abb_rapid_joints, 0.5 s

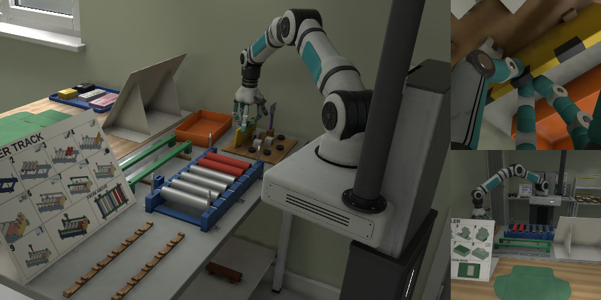R joints 37 61 62 0 58 -47, 608 -419 81, 0 0 -100, 98 17 0, 9, tips 0 -17 146, 116 -38 126, 9 12 145, -3 4 149, -111 -36 129. Torso joints 692. Base. Camera -289 1046 756, 51 -75 -42, -81 -58 7
MoveAbsJ [37.5,60.7,61.7,0.0,57.7,-47.4], vmax, fine, tool0;
g_MoveTo 8.7;
Set_thumb [0.0,-17.0,145.5];
Set_index [115.6,-37.7,126.3];
Set_middle [8.8,11.9,145.4];
Set_ring [-2.8,4.5,148.8];
Set_little [-111.5,-36.4,129.3];
Set_torso [691.8];
Set_base [0.0,0.0,0.0];

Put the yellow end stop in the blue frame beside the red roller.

MoveAbsJ [37.4,59.7,62.0,0.0,58.4,-47.4], vmax, fine, tool0;
g_MoveTo 0.0;
Set_thumb [0.0,-14.7,144.4];
Set_index [117.2,-38.2,124.7];
Set_middle [7.5,10.4,144.5];
Set_ring [-0.2,1.1,146.4];
Set_little [-112.4,-36.9,129.2];
